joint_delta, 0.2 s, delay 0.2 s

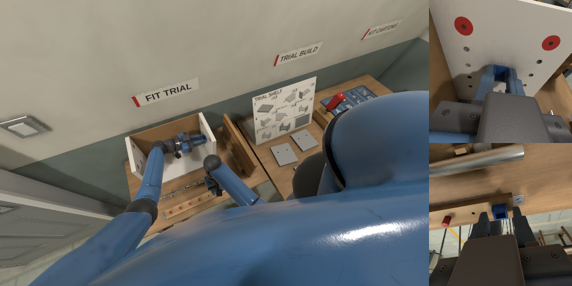R joints -19 -13 105 5 -107 20, 284 -125 46, -26 0 -97, 1 -100 0, 40. L joints -18 23 53 79 -69 -100, 531 -149 154, 1 -97 -26, -100 -1 -1, 24. Torso joints 801. Base. Camera 92 -26 891, 46 -20 -87, -40 -92 0

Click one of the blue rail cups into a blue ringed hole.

R500500478499522497500 L501497504501498500476 B500500500
